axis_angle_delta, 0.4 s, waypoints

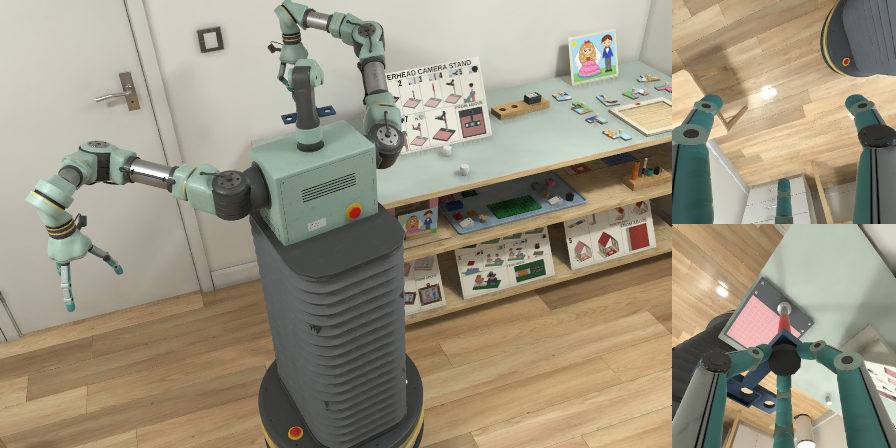R 569 -197 345, -1 0 -100, 0 -100 0, 31, tips 0 -24 146, 22 12 146, -19 11 146. L 49 608 252, 0 0 -100, 0 -100 0, 142, tips 0 82 147, 71 -41 147, -71 -41 147. Base. Camera -1270 529 1216, 74 -33 -59, -45 -89 -7

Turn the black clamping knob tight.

right position: 0.0 0.2 0.0; rotation: -0.01 0.00 -1.00 54.7; gripper: 1.6; thumb: 0.0 2.3 -1.2; index: -3.1 -1.6 -1.8; middle: 2.8 -1.6 -1.9
left position: 0.0 0.0 0.0; rotation: 0.62 -0.74 -0.27 0.1
base: 0.0 0.0 0.0
